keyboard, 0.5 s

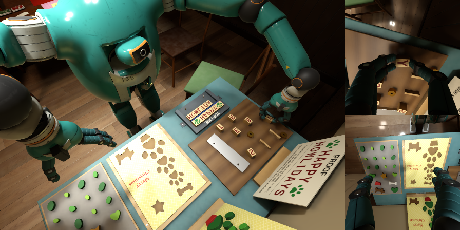R -233 399 127, 0 100 0, 78 0 63, 126, tips 0 -75 146, 12 74 147, -12 74 147. L 411 626 372, 0 100 1, 77 0 -64, 26, tips 0 22 145, 12 -21 147, -12 -21 147. Base. Camera 664, -2 85 53, 100 3 0

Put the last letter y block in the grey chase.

L> a7 r35 w2 k1 x15 index 0 1 0
